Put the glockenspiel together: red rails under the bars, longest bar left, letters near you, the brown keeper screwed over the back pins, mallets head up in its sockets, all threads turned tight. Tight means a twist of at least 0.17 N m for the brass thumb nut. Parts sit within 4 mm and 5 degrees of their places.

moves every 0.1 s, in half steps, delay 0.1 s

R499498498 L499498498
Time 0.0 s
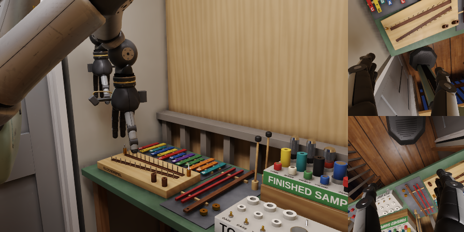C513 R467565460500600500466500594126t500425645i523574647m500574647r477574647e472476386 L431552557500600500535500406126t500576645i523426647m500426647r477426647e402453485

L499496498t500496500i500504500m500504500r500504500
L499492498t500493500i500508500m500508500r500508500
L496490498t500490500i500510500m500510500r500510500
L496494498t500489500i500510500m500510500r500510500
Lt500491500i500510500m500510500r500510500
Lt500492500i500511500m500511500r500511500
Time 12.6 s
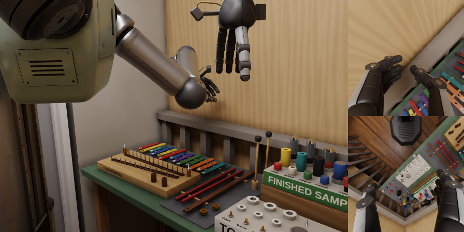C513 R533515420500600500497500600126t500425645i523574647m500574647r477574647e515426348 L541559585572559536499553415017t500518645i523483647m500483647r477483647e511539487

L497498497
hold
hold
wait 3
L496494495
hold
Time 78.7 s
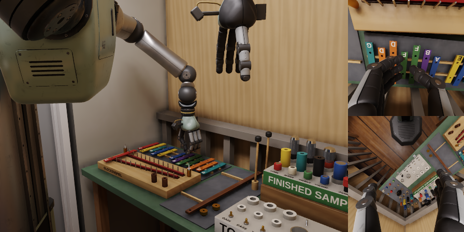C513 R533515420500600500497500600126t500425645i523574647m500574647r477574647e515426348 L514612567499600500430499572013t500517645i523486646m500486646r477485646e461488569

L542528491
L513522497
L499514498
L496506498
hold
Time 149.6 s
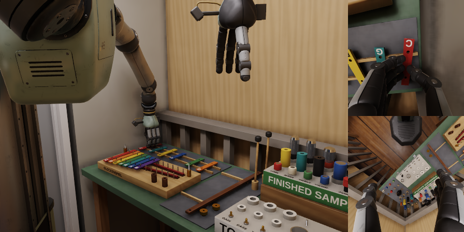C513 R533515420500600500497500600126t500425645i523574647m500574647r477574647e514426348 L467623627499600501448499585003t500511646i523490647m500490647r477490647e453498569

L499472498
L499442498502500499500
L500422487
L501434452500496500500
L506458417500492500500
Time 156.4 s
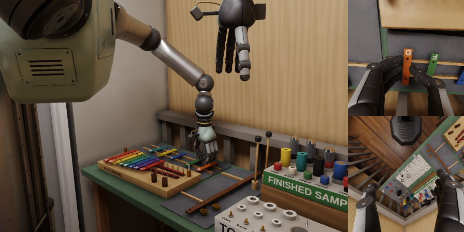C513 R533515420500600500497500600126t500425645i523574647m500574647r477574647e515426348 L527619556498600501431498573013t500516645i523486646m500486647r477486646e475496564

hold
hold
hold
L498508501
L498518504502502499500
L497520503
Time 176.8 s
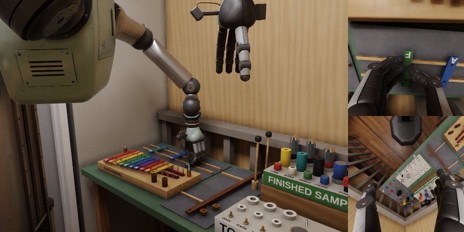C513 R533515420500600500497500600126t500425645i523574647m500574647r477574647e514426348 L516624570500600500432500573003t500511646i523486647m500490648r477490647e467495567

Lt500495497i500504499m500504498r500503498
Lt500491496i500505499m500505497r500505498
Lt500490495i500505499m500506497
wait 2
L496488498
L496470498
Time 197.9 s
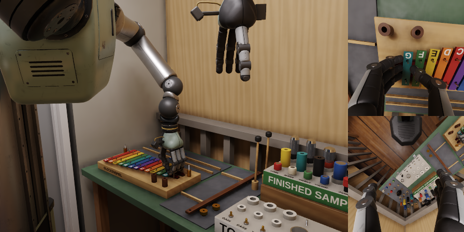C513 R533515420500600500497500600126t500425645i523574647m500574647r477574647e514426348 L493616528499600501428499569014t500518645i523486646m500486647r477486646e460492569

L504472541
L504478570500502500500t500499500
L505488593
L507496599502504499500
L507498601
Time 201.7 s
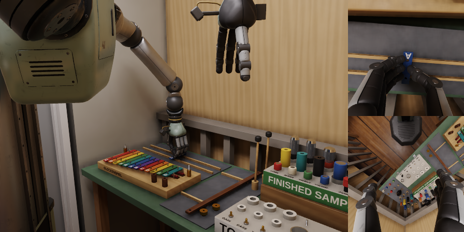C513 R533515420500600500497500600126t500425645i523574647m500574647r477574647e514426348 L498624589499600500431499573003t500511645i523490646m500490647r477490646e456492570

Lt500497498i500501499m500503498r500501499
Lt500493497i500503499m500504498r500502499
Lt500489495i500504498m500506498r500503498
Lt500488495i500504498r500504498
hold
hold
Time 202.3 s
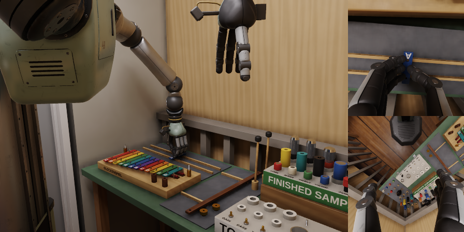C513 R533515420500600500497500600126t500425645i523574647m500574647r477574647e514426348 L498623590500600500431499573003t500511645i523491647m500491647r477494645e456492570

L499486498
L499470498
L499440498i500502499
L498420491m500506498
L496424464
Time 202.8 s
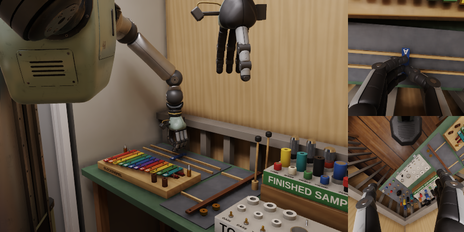C513 R534515420500600500497500600126t500425645i523574647m500574647r477574647e514426348 L498612589500600500431500573000t500505643i523496645m500492647r477495645e449486571

L497442432
L499468409500498500500
L500490395
L501498389500498500500t500500501i500498501m500503498r500498501
L499500391498496501500t500501501i500497502m500503499
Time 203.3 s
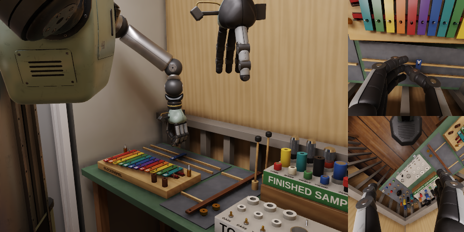C513 R533515420500600500497500600126t500425645i523574647m500574647r477574647e514426348 L498604568500600501431499572000t500505643i523496645m500492647r477495645e443483571

L498500392r500498501
L498500389501498502500i500499501r500499501
L498498392501498502500
L498500389498498501500e556520498
L497508406498498501500t500499500e560520491
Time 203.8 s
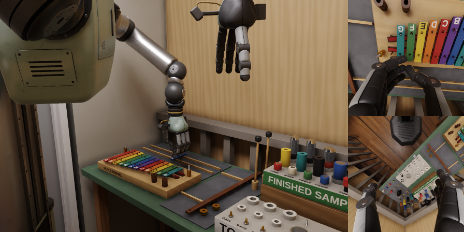C513 R533515420500600500497500600126t500425645i523574647m500574647r477574647e514426348 L499605538499600501429498570000t500507644i523493646m500492647r477493646e450487571

L500508450m500504499
hold
L497498500t500498499i500501500r500501500
L497498500
hold
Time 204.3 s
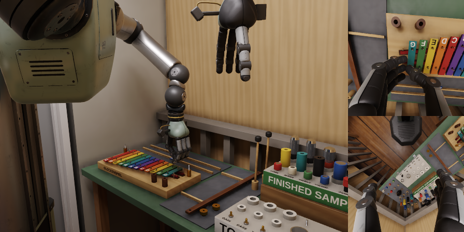C513 R533515420500600500497500600126t500425645i523574647m500574647r477574647e514426348 L499606529498600501428498570000t500507644i523494646m500493647r477493646e458489570

hold
L499498508
L499498527t500500499i500499500m500502499r500499500
L498498554t500504500i500495500m500497499r500495500
L498498575t500508500i500492500m500494499r500493500
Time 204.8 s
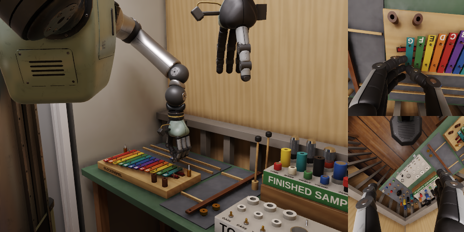C513 R534515420500600500497500600126t500425645i523574647m500574647r477574647e514426348 L499606533498600501428498570000t500507644i523494646m500492647r477493646e456489570

L499496592t500508501m500494500r500493501
L500496597500502497500
L500496599
L501498601r500499500
L501498601m500499500
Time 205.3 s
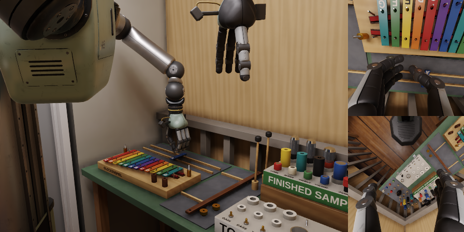C513 R533515420500600500497500600126t500425645i523574647m500574647r477574647e514426348 L499606560499600500429499570011t500515645i523486646m500487647r477486647e446485571

L500498602
L500502599
L499510592502502499500
L500532562
L499554533
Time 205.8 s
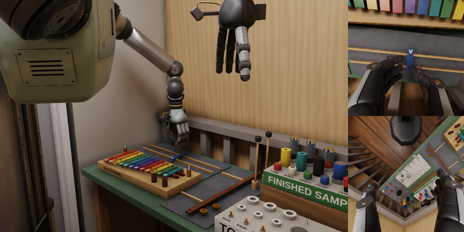C513 R533515420500600500497500600126t500425645i523574647m500574647r477574647e514426348 L499608587500600500429500571012t500516645i523486646m500486647r477486647e447485571

L499548511
L498530501
L497512497
L496504495
L497500497
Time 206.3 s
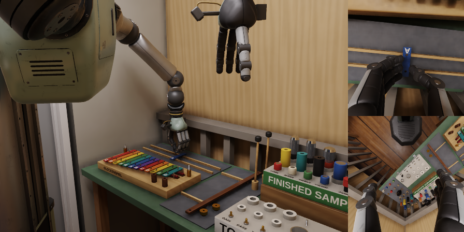C513 R533515420500600500497500600126t500425645i523574647m500574647r477574647e514426348 L500618590499600500430499571012t500516645i523486646m500486647r477486647e453489570

hold
hold
hold
hold
hold
L495510497
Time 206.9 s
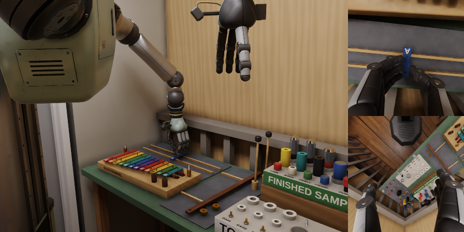C513 R533515420500600500497500600126t500425645i523574647m500574647r477574647e514426348 L500618589500600501430499571012t500516645i523486646m500486647r477486647e454489570

L493522495499498498500
L495524494
L498518494
L497512497
hold
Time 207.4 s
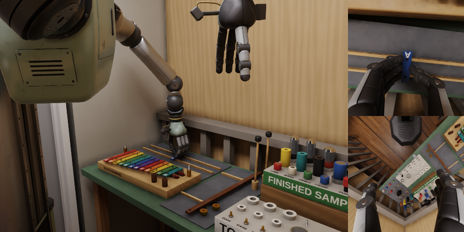C513 R533515420500600500497500600126t500425645i523574647m500574647r477574647e514426348 L499623589500600500429500570012t500516645i523486646m500486647r477486647e456492570

L497500497
hold
hold
hold
Lt500496500i500503500m500504500r500504500
Lt500495500i500504500m500506500r500505500
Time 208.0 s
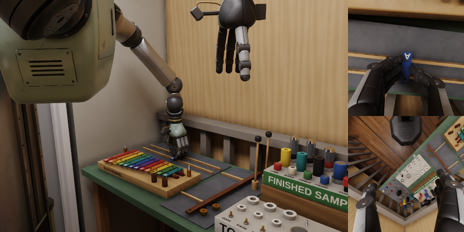C513 R533515420500600500497500600126t500425645i523574647m500574647r477574647e514426348 L499624589500600500429500570012t500516645i523486646m500486647r477486647e456492570

Lt500495500i500504500r500505500
Lt500494500i500505500m500500499r500506500
L497500500t500495500i500505500r500506500
Lt500495500i500501500r500501500
Lt500497498i500502499m500503500r500503498
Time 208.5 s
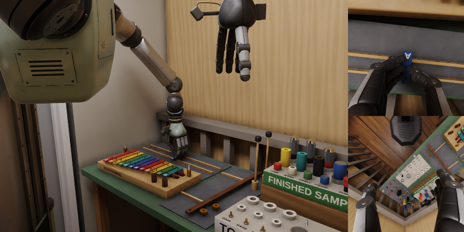C513 R533515420500600500497500600126t500425645i523574647m500574647r477574647e514426348 L499624589500600500429500570005t500511646i523490647m500488646r477491648e456492570

Lt500493496i500504498m500506499r500505497
Lt500491495i500506497m500507498r500507497
hold
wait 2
L497488500
L497470500
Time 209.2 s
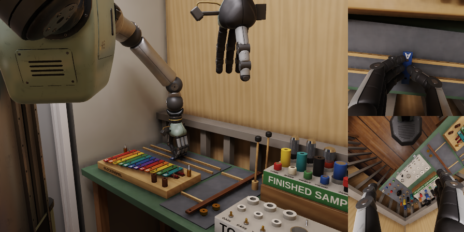C513 R533515420500600500497500600126t500425645i523574647m500574647r477574647e514426348 L499624589500600500429500570003t500511645i523490647m500490647r477490647e456492570

L499440498
L499418493
L496420467
L495436436
L498464410500500503500
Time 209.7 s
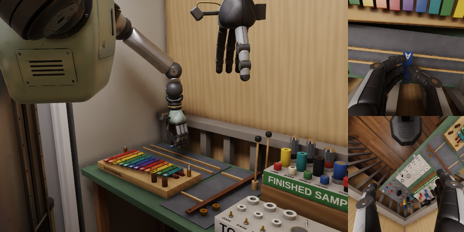C513 R533515420500600500497500600126t500425645i523574647m500574647r477574647e514426348 L499607584500600500429500570003t500511645i523490647m500490647r477490647e446485571

L499488396
L499498391
L498500389500498500500
L496500390
L496498390
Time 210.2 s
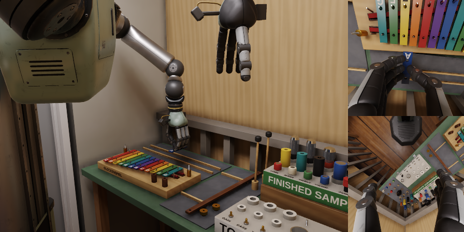C513 R534515420500600500497500600126t500425645i523574647m500574647r477574647e514426348 L499605556499600501428499570003t500511645i523490647m500490647r477490647e445484571

L496498390498500501500
L496500393e554522496
L498510405e562520492
L500518419500498500500e562524490
L496524451
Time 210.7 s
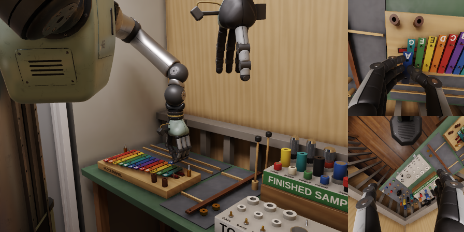C513 R533515420500600500497500600126t500425645i523574647m500574647r477574647e515425348 L499606529499600500428499570003t500511645i523490647m500490647r477490647e456488570

L497522481
L498514494
L497506497
hold
hold
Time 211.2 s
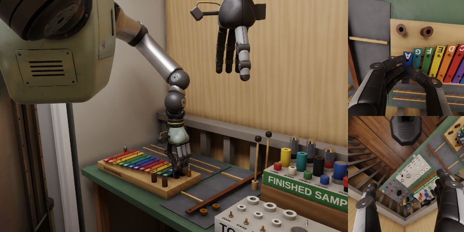C513 R533515420500600500497500600126t500425645i523574647m500574647r477574647e514426348 L499611524499600500428499569003t500511645i523490647m500490647r477490647e463492569

L499498498
hold
hold
hold
L499504498
L499512498
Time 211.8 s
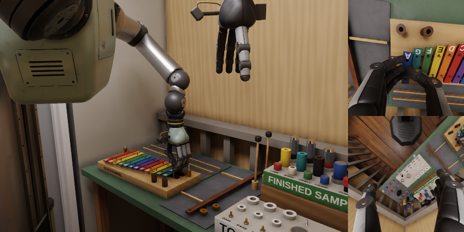C513 R533515420500600500497500600126t500425645i523574647m500574647r477574647e514426348 L499611524499600500428499569003t500511645i523490647m500490647r477490647e463492568

L499516498
L499518498
L499516498
L496512498
L496506498
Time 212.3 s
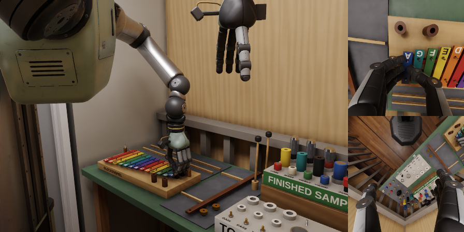C513 R533515420500600500497500600126t500425645i523574647m500574647r477574647e514426348 L499616525499600500428499569003t500511645i523490647m500490647r477490647e465494568

L499502498
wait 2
Li500505498
Lt500494497i500503499m500503499r500504498
Lt500500499i500499500m500499500r500499499
Lt500505500i500496500m500496500r500496500
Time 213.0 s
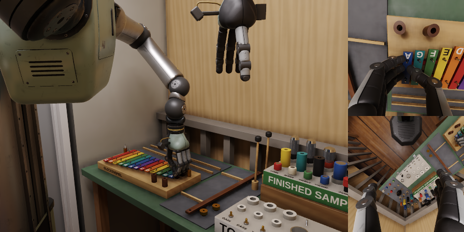C513 R533515420500600500497500600126t500425645i523574647m500574647r477574647e514426348 L499617525499600500428499569003t500511645i523490647m500490647r477490647e465494568

Lm500495500r500495500
Lt500505500m500496500
Lm500498500r500498500
Lt500501500
L497496497
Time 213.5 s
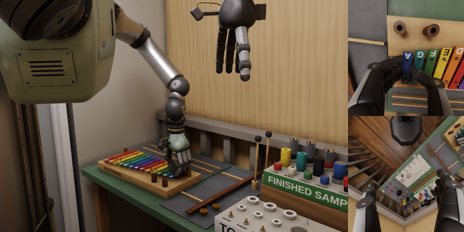C513 R533515420500600500497500600126t500425645i523574647m500574647r477574647e514426348 L499617525499600500428499569012t500515645i523486647m500486647r477486647e465494568

L499486498
L500472497
L506454485
L513444468500502500500
L531460440
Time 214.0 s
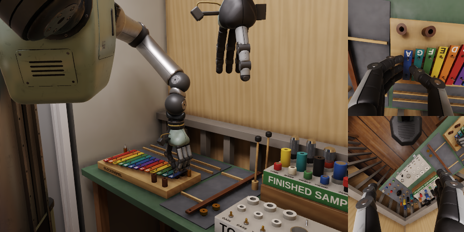C513 R533515420500600500497500600126t500425645i523574647m500574647r477574647e514426348 L499611523499600500428499569013t500516645i523486647m500485647r477486647e464493568

L544486416501504502500
L551498405501504502500e612528455
L551498405500504500500e606520449
L548498405500504500500
L543502409500504500500
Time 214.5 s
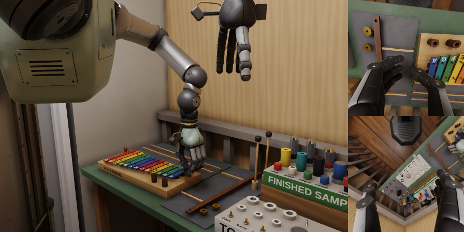C513 R534515420500600500497500600126t500425645i523574647m500574647r477574647e515425348 L513606500499600500431499572013t500516645i523486647m500485647r477486647e491499556

L536518422500504500500
L528532440
L517534465
L505524488
L500514497
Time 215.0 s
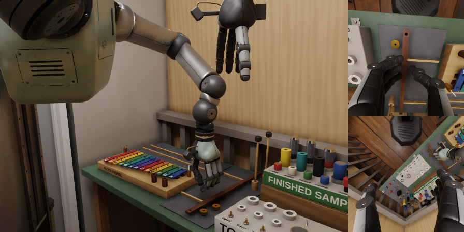C513 R533515420500600500497500600126t500425645i523574647m500574647r477574647e514425348 L521612484498600501432498573013t500516645i523486647m500485647r477486647e503505545

L499508498
hold
hold
hold
hold
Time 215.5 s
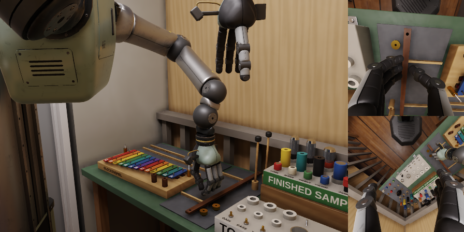C513 R533515420500600500497500600126t500425645i523574647m500574647r477574647e514425348 L522615484499600501432499574013t500516645i523486647m500485647r477486647e503506544

hold
L505500506t500502500i500498500m500499500r500498500
L514504514t500505500i500495500m500495500r500495500
L530510527t500508500i500492500m500493500r500493500
L545516538
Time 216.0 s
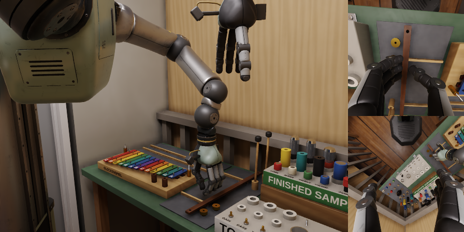C513 R533515420500600500497500600126t500425645i523574647m500574647r477574647e514425348 L523615486498600500432499574015t500517645i523484647m500484647r477484647e503506545

L554520546502500499500t500504500e503494500
L556522547e506494498
L540528535
L519532516
L505526506
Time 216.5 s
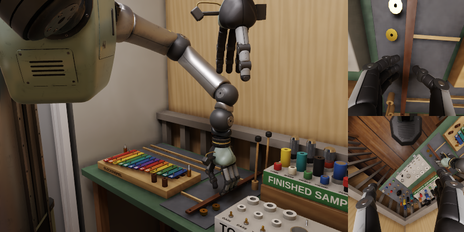C513 R534515420500600500497500600126t500425645i523574647m500574647r477574647e514426348 L536622497499600501432498573027t500523645i523478647m500478647r477479647e503506545

L499516498
L497508497
L499504498
hold
hold
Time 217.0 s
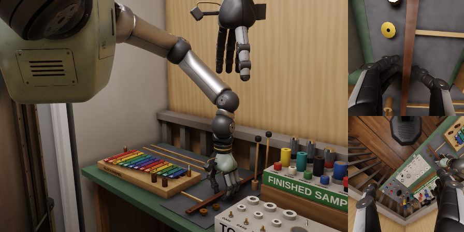C513 R533515420500600500497500600126t500425645i523574647m500574647r477574647e514425348 L537627498499600501432498574027t500523645i523478647m500478647r477478647e503508543

hold
Lt500496500i500504500m500503500r500504500
Lt500495500i500506500m500505500r500506500
Lt500495500m500505500
Lt500495500i500506500m500505500r500506500
Lt500499500i500501500m500501500r500501500
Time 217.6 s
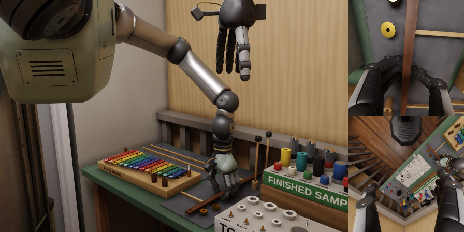C513 R533515420500600500497500600126t500425645i523574647m500574647r477574647e514426348 L537627498499600501432498574020t500520645i523482647m500482647r477483647e503508543

Lt500493498i500504499m500503499r500504499
Lt500485494i500508497m500507498r500508497
Lt500480490i500511495m500510496r500511495
Lt500483492i500510496r500510496
Li500510496r500511496
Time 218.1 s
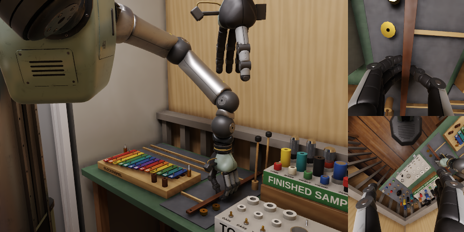C513 R533515420500600500497500600126t500425645i523574647m500574647r477574647e514426348 L537627498499600501432498573013t500516644i523485646m500485646r477486646e503508543

Lt500484493m500509497
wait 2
L497486497
L499470498
L500444500
L497424500
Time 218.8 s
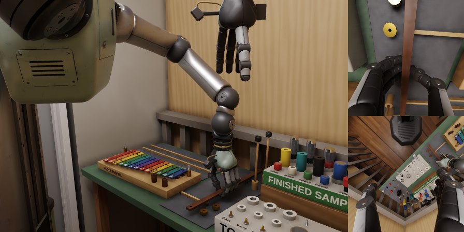C513 R533515420500600500497500600126t500425645i523574647m500574647r477574647e514425348 L537622498499600501432498573013t500516644i523485646m500485646r477486647e503507544

L486424509500492500500e487462524
L476434518500480500500e478464529
L466460528500472500500
L459484535500468500500
L456498537500464503500
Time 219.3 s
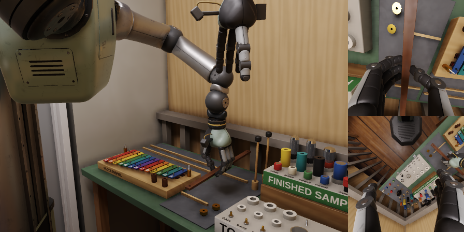C513 R533515420500600500497500600126t500425645i523574647m500574647r477574647e514425348 L532607503499600501421499562013t500516644i523485646m500485646r477486647e497498552

L459498535501464502500
L459498535500466500500
L457498536500466500500
L457498539500464500500
L457498539500464500500
